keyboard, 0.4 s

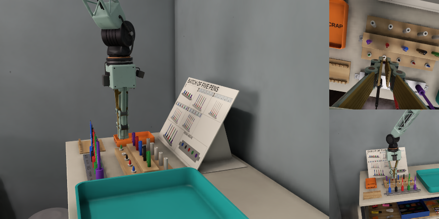R -152 314 1083, 0 100 0, 35 0 -94, 7. Camera 1223, 0 21 98, 100 1 0

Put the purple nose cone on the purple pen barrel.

> a7 r76 s26 q9
